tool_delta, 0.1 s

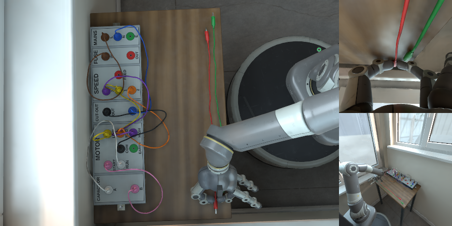R 126 1364 -116, 3 79 -61, 100 0 5, 6, tips 0 -16 158, 30 125 157, 0 13 161, -30 124 157. Base. Camera 1373, -1 99 12, 100 1 0

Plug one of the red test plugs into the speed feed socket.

R499500500500500500494t500501498i500495505m500495497r500496504 B500500500
